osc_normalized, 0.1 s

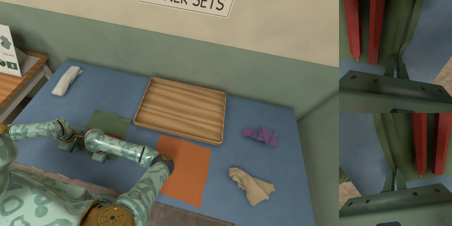R 336 -21 13, 1 0 -100, 100 0 1, 8. L 344 142 13, 0 -1 -100, -100 -1 0, 9. Base. Camera 136 -342 874, 53 8 -85, 24 -97 5

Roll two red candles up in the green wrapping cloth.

[0.007, -0.002, -0.006, 0.000, 0.000, 0.000, 0.91, -0.002, 0.004, 0.000, 0.000, 0.000, 0.000, 0.89, 0.000, 0.000, 0.000]
